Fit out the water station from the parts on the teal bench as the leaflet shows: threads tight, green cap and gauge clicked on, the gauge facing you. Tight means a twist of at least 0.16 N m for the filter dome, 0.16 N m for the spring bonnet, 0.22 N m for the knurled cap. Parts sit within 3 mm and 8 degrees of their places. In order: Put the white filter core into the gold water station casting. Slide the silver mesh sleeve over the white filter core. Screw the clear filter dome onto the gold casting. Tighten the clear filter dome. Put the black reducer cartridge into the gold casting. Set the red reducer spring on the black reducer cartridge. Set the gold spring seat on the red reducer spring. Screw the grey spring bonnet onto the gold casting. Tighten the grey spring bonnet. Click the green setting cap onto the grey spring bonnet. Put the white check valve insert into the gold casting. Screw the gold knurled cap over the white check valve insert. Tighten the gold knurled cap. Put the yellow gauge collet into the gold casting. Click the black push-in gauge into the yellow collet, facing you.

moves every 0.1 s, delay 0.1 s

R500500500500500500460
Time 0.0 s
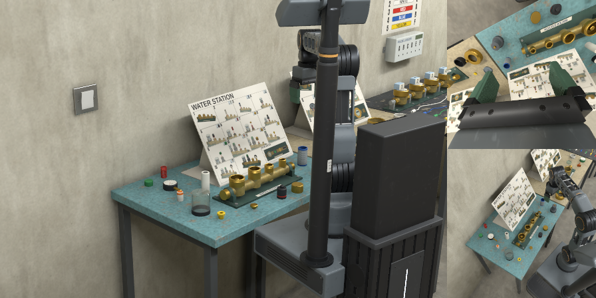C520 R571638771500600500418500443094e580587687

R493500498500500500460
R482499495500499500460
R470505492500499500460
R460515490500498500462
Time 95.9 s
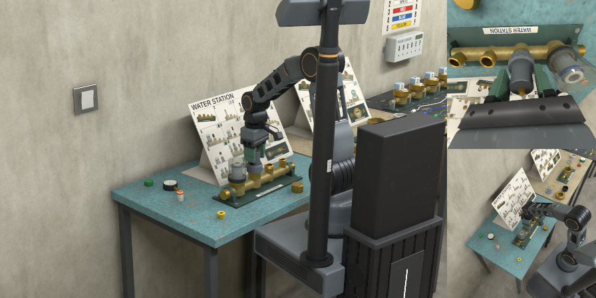C520 R527684752500600500452500412045e570589694

R500500500500447500500
R500500500500446500500
R500500500500448500485
R500500500501458500500
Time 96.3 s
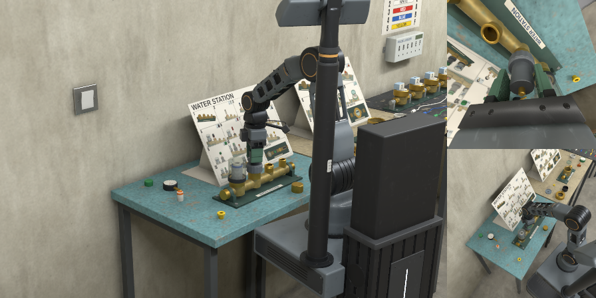C520 R527684752500600500531500405045e570589694

R500500500501471500500
R500500500500484500500
hold
hold
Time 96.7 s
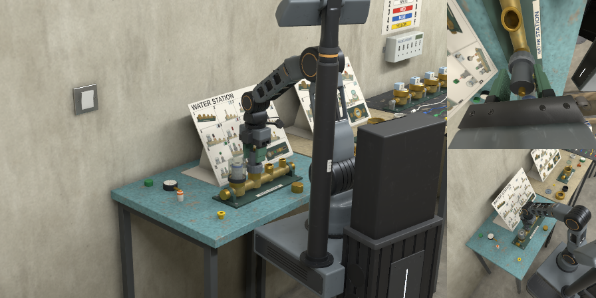C520 R527684752500600500571500429039e570589694

hold
hold
R500500501500500500492
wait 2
R500500501500523500500
R500500501500546500500
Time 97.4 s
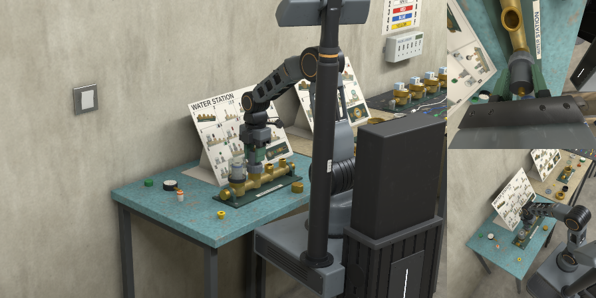C520 R527684752500600500568500427035e570589694

R500499501500554500500
R500499501500554500500
R500499501500554500500
R500499501500554500500
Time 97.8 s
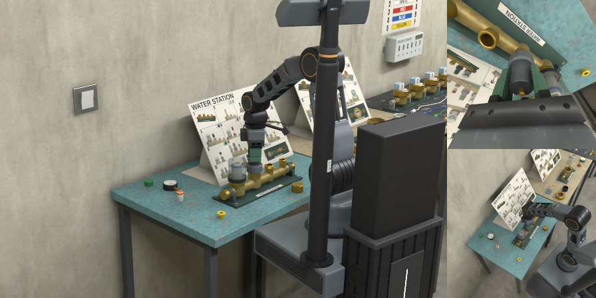C520 R527684752500600500495500400035e570589694

R500499501500554500500
R500499501500555500500
R500499501500554500500
R500499501500555500500
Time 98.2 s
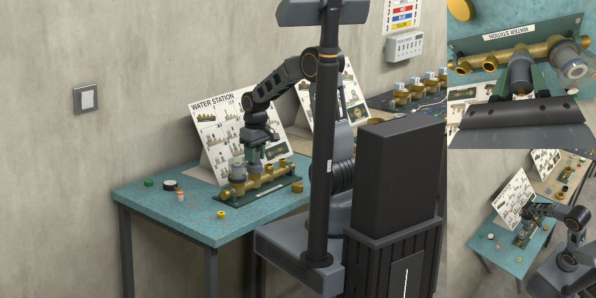C520 R527684752500600500424500435035e570589694

R500499501500555500500
R500499500500555500500
R500499500500554500500
R500499501500554500500
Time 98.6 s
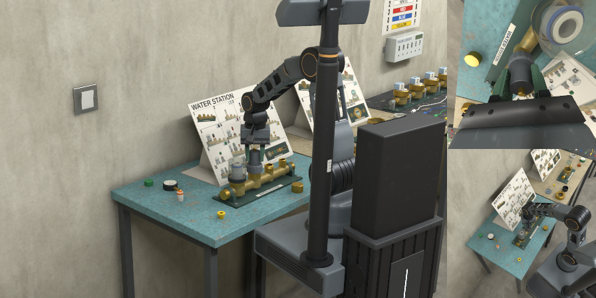C520 R528684752500600500401500512035e570589694

R499499501500553500500
R499499501500553501500
R499499501500553501500
R499499501500553501500
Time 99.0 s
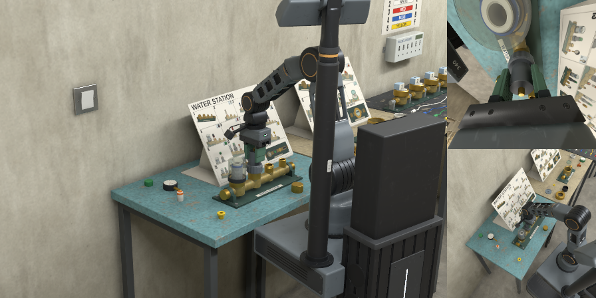C520 R528684752500600500440500580035e570589694

R499498501500554501500
R499498501500553501500
R499498501500554501500
R499498501500552501510
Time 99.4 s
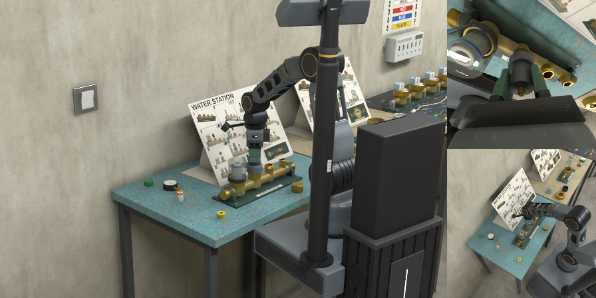C520 R528684752500600500517500598035e570589694

R499498501500542500509
R499498501500530500500
R499498501500516501500
hold
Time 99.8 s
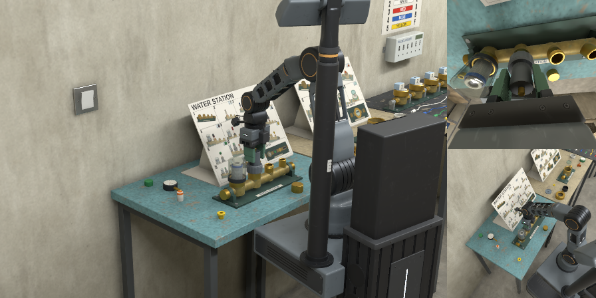C520 R527684753500600500567500574044e570589694

hold
hold
hold
R500500500500477500500
R500500500500455500500
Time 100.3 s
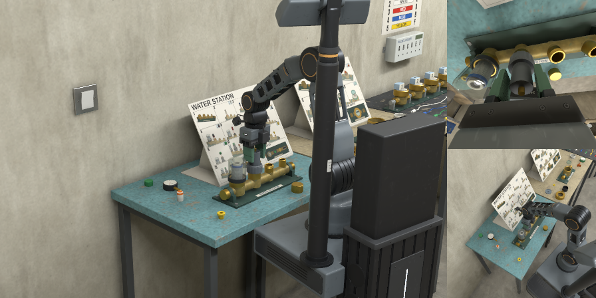C520 R527684753500600500565500576044e570589694

R500500500501448500500
R500500500501447500500
R500500500500447500500
R500500500500447500500
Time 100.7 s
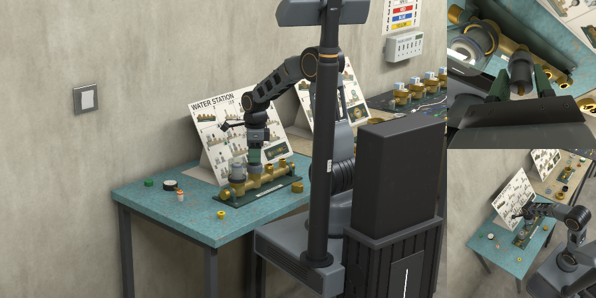C520 R527684753500600500491500600044e570589694

R500500500500447500500
R501500500500447500500
R500500500500446500500
R500500500500447500500
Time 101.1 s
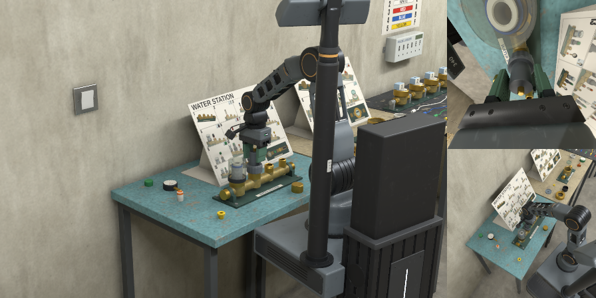C520 R527684753500600500421500562044e570589694

R500500500500447500500
R500500500500447500500
R500500500500447500500
R500500500500448500500
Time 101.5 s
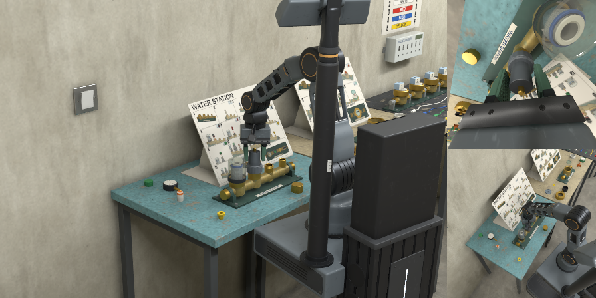C520 R527684752500600500401500485044e570589694

R500500500501447500500
R500500500501447500500
R500499500500448500500
R500499500500447500500
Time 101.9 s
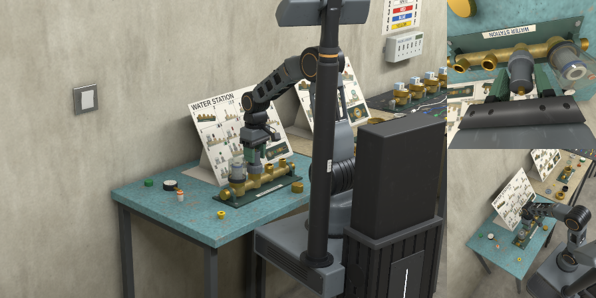C520 R527684752500600500450500413044e570589694

R500500500500446500500
R500500500500447500500
R500500501500447500500
R500500500500449500486
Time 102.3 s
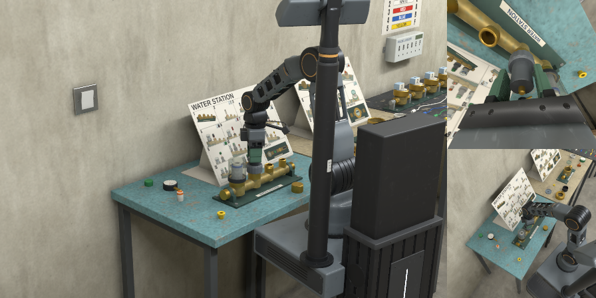C520 R527684752500600500520500402044e570589694

R500500500501458500500
R500500500501470500500
R500500500500485500500
R500500500500495500500
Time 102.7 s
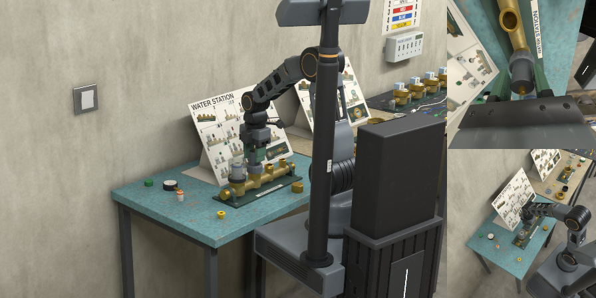C520 R527684752500600500569500427037e570589694

hold
R500500501500500500500
R500500501500500500492
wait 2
R500500501500521500500
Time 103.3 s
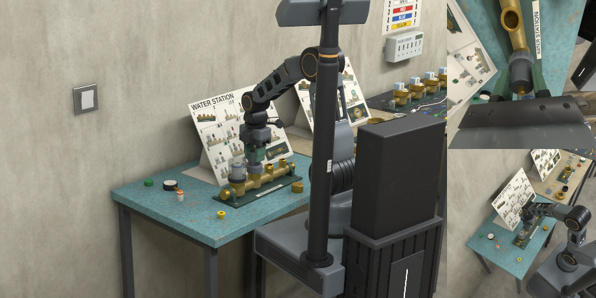C520 R527684752500600500570500429035e570589694

R500500501500542500500
R500500501500550500500
R500500501500550500500
R500500501500549500500
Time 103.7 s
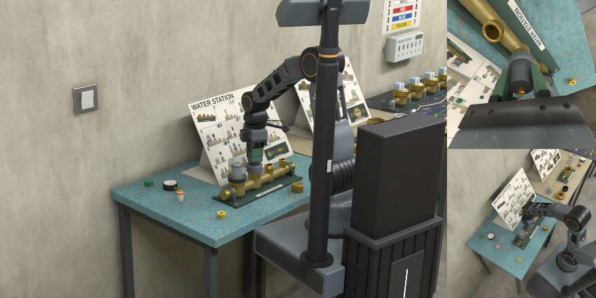C520 R527684752500600500519500402035e570589694

R500500501500550500500
R500500501500550500500
R500500501500550500500
R500500501500550500500
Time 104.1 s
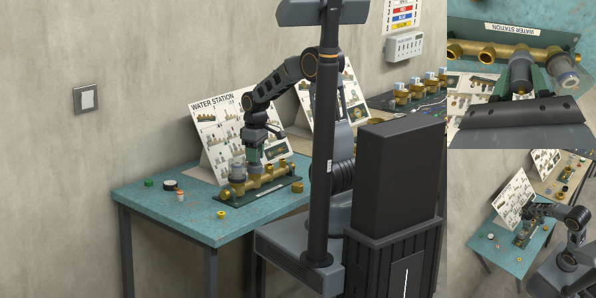C520 R527684752500600500440500420035e570589694

R500499501500551500500
R500499501500550500500
R500499501500550500500
R500499501500550500500
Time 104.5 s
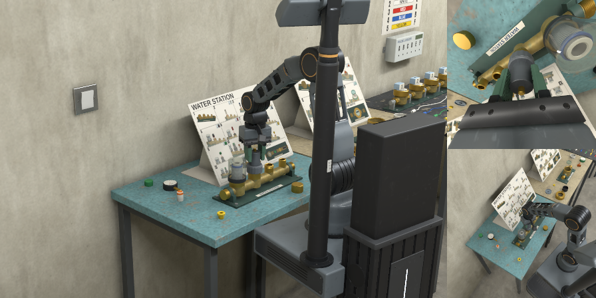C520 R527684752500600500403500474035e570589694

R500499501500550500500
R499499501500550500500
R499499501500551500500
R499499501500550501500
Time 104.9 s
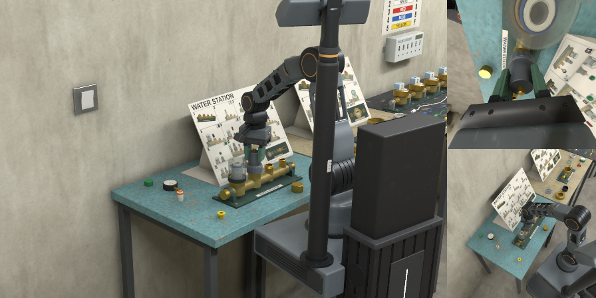C520 R528684752500600500411500547035e570589694

R499499501500550501500
R499499501500550500500
R499499501500549500500
R499499501500544501500
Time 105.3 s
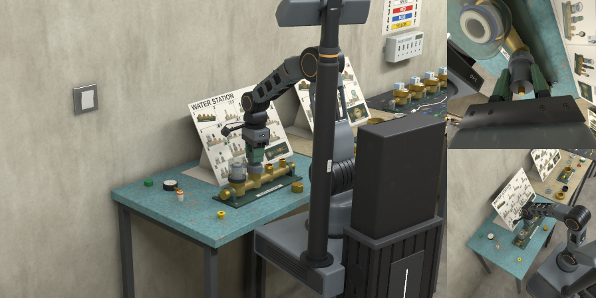C520 R528684752500600500467500594035e570589694

R499499501500536501500
R499499501500527500500
R499499501500519500500
R499499501500512500500
